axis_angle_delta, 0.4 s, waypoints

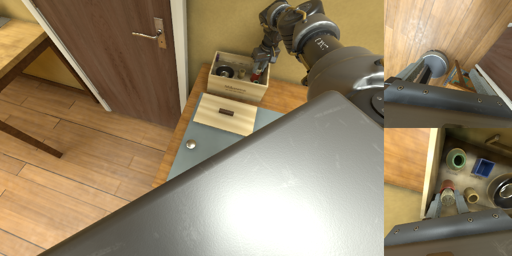R 526 -658 92, 0 0 -100, 29 96 0, 31. L 412 371 318, 0 0 -100, 84 -54 0, 110. Base. Head -30 62. Camera 106 -32 740, 41 -23 -88, -50 -87 0

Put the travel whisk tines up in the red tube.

right position: 0.0 0.0 0.0; gripper: 4.6
left position: 0.0 0.0 0.0
base: 0.0 0.0 0.0
